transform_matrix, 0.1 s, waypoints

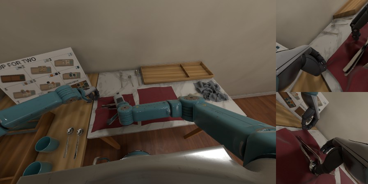R 451 74 870, 31 7 -95, 92 23 32, 59, tips 15 10 125, 21 84 125, 4 84 125. L 513 229 871, 1 -9 -100, -98 20 -2, 0, tips 16 -42 121, 21 -56 123, 4 -57 124. Base. Camera 127 -9 1402, 60 -8 -79, -13 -99 0
right matrix: -0.243 0.920 0.306 0.451 0.970 0.231 0.075 0.074 -0.002 0.315 -0.949 0.870; gripper: 0.059; thumb: 0.015 0.010 0.125; index: 0.021 0.084 0.125; middle: 0.004 0.084 0.125
left matrix: -0.204 -0.979 0.006 0.513 -0.975 0.203 -0.089 0.229 0.086 -0.024 -0.996 0.871; gripper: 0.000; thumb: 0.016 -0.042 0.121; index: 0.021 -0.056 0.123; middle: 0.004 -0.057 0.124
base: 0.000 0.000 0.000

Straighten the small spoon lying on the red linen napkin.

right matrix: -0.244 0.920 0.308 0.451 0.970 0.232 0.075 0.072 -0.002 0.317 -0.948 0.869; gripper: 0.063; thumb: 0.015 0.007 0.124
left matrix: -0.199 -0.980 0.005 0.513 -0.976 0.197 -0.088 0.228 0.085 -0.023 -0.996 0.870; thumb: 0.016 -0.044 0.121; index: 0.021 -0.053 0.123
